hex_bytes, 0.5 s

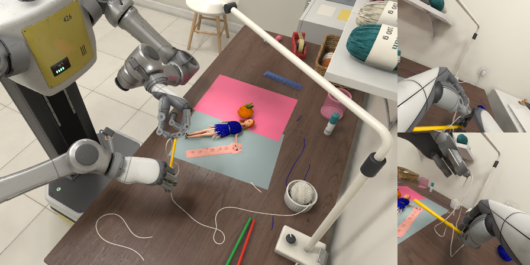R -85 705 438, 37 91 19, 92 -33 -23, 3, tips 17 41 134, 25 60 135, 6 61 135, -11 56 132. L -70 577 478, -14 51 -85, -99 0 15, 0, tips 19 -46 121, 20 -56 122, 7 -48 68, -11 -47 60. Camera 833, 0 76 65, 100 0 0

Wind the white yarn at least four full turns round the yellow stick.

8018028018008007FFFFF8008008008008008008008008008008008007FE209800801800800FFF800800800800800800800800800800800800
